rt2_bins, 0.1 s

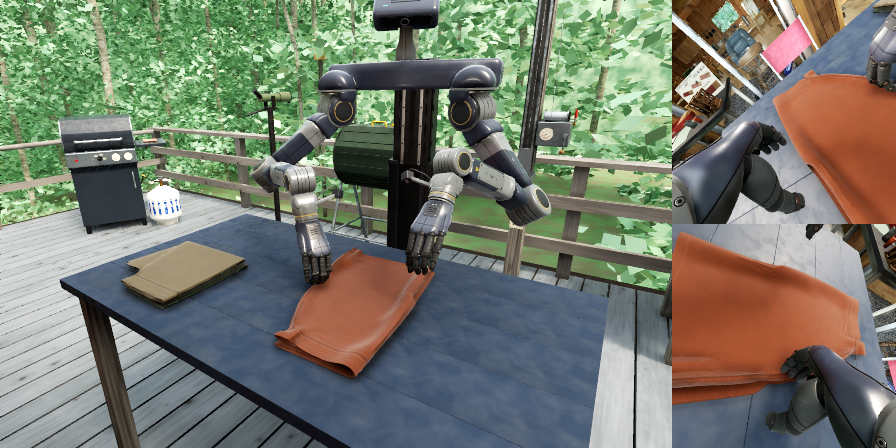R 451 -104 838, -20 -28 -94, 54 76 -35, 61, tips 15 9 124, 21 85 126, 4 85 126, -13 86 122, -28 89 109. L 453 179 913, 0 0 -100, -99 17 0, 74, tips 15 -2 125, 22 -91 126, 4 -91 126, -13 -92 122, -28 -93 108. Base. Camera 1296 372 1302, -85 -41 -33, -43 90 -2

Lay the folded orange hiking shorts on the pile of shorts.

0 133 132 128 129 128 131 91 128 128 128 128 128 128 128 128 128 128 128 128 128 128 128 128 128 128 128 128 128 57 128 128 128 128 128 128 128 128 128 128 128 128 128 128 128 125 131 124
